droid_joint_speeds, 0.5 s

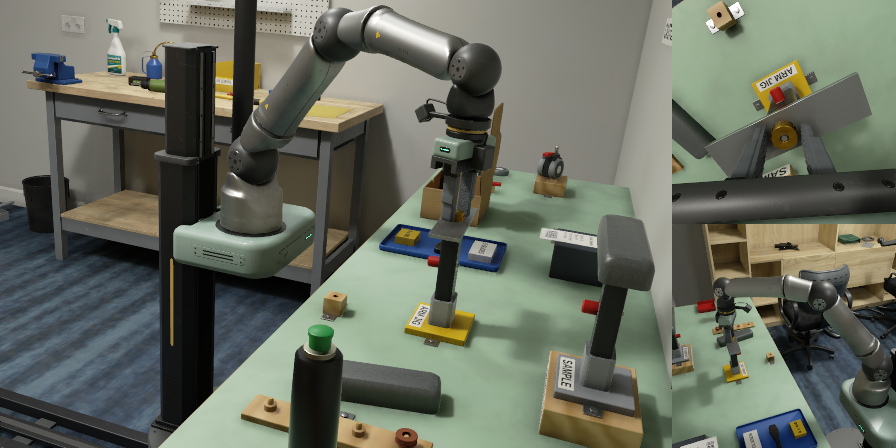R joints 22 34 -15 66 9 81 -14, 555 -312 208, 0 0 -100, 38 92 0, 35. Torso joints 426. Base. Camera 705 -1361 520, -30 90 -32, 94 34 7

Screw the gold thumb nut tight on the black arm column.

[0.14, -0.01, 0.24, 0.00, -0.13, -0.01, -1.13, 1.00, 0.000, 0.000, 0.000, 0.000]
